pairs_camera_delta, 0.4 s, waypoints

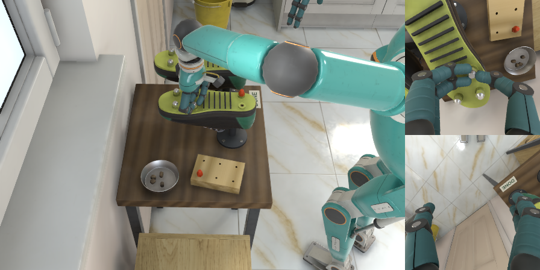R 309 -367 1228, 0 64 77, -65 58 -48, 126, tips 0 -75 146, 12 74 147, -12 74 147. L -23 -78 1111, 2 61 79, -44 72 -54, 5, tips 0 13 130, 12 -9 130, -12 -9 131. Base. Camera 971, 1 -64 -77

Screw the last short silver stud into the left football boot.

R: position x=+0 y=-1 z=+0 rotation rx=+0.0 ry=+0.0 rz=+0.0 | L: position x=-1 y=+0 z=+0 rotation rx=-0.7 ry=+32.4 rz=+40.1 grip=-5 thumb thumb_x=+0 thumb_y=-6 thumb_z=-3 index index_x=+0 index_y=+6 index_z=-4 middle middle_x=+0 middle_y=+6 middle_z=-4 | base forward=+0 left=+0 turn_left=+0.0
